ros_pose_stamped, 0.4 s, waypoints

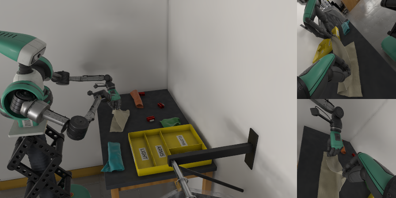R 474 111 156, 14 19 -97, 62 75 24, 0, tips 14 40 125, 21 52 126, 4 52 126, -13 47 122, -28 49 109. L 481 259 64, 11 -2 -99, -14 99 -4, 0, tips 18 -46 123, 21 -55 125, 4 -49 126, -12 -47 122, -27 -49 109. Base. Camera 407 -1528 1069, 16 87 -47, 98 -19 -3
right_pose: {position: {x: 0.4742, y: 0.1113, z: 0.1561}, orientation: {x: 0.333, y: 0.935, z: 0.114, w: 0.037}}
right_gripper: {position: 0.0000}
right_thumb: {thumb_x: 0.0144, thumb_y: 0.0401, thumb_z: 0.1249}
right_index: {index_x: 0.0207, index_y: 0.0518, index_z: 0.1260}
right_middle: {middle_x: 0.0042, middle_y: 0.0518, middle_z: 0.1260}
right_ring: {ring_x: -0.0127, ring_y: 0.0468, ring_z: 0.1218}
right_little: {little_x: -0.0278, little_y: 0.0494, little_z: 0.1094}
left_pose: {position: {x: 0.4807, y: 0.2594, z: 0.0641}, orientation: {x: -0.070, y: 0.996, z: -0.015, w: 0.054}}
left_gripper: {position: 0.0000}
left_thumb: {thumb_x: 0.0177, thumb_y: -0.0459, thumb_z: 0.1234}
left_index: {index_x: 0.0206, index_y: -0.0553, index_z: 0.1251}
left_middle: {middle_x: 0.0043, middle_y: -0.0493, middle_z: 0.1262}
left_ring: {ring_x: -0.0123, ring_y: -0.0473, ring_z: 0.1221}
left_little: {little_x: -0.0272, little_y: -0.0493, little_z: 0.1092}
base: {forward: 0.0000, left: 0.0000, turn_left: 0.000}

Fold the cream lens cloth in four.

right_pose: {position: {x: 0.4944, y: 0.0993, z: 0.1520}, orientation: {x: 0.305, y: 0.947, z: 0.099, w: 0.030}}
right_thumb: {thumb_x: 0.0168, thumb_y: 0.0605, thumb_z: 0.1166}
right_index: {index_x: 0.0202, index_y: 0.0407, index_z: 0.1211}
right_middle: {middle_x: 0.0047, middle_y: 0.0445, middle_z: 0.1224}
right_little: {little_x: -0.0278, little_y: 0.0493, little_z: 0.1094}
left_pose: {position: {x: 0.5089, y: 0.2642, z: 0.0948}, orientation: {x: -0.062, y: 0.996, z: -0.022, w: 0.057}}
left_thumb: {thumb_x: 0.0173, thumb_y: -0.0601, thumb_z: 0.1177}
left_index: {index_x: 0.0201, index_y: -0.0481, index_z: 0.1225}
left_middle: {middle_x: 0.0048, middle_y: -0.0421, middle_z: 0.1226}
left_ring: {ring_x: -0.0123, ring_y: -0.0472, ring_z: 0.1221}
left_little: {little_x: -0.0272, little_y: -0.0492, little_z: 0.1092}
base: {forward: 0.0001, left: 0.0000, turn_left: 0.000}
